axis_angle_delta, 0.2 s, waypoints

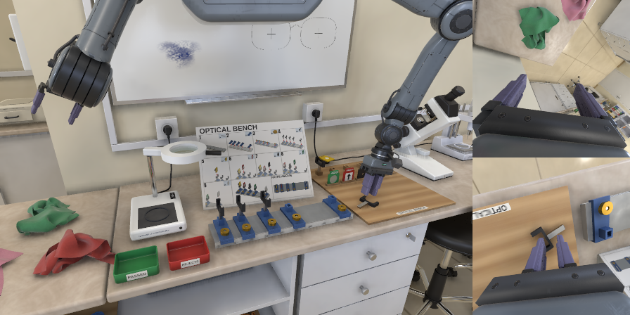R 31 -437 62, -10 22 -97, -10 97 23, 24. L 191 592 351, 0 57 -82, -48 72 50, 94. Base. Camera -766 142 562, 91 -13 -39, -14 -99 -2

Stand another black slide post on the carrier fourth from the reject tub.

right position: 0.4 -0.7 0.2; rotation: 0.31 -0.15 0.94 20.5
left position: 0.0 0.0 0.0
base: 0.0 0.0 0.0
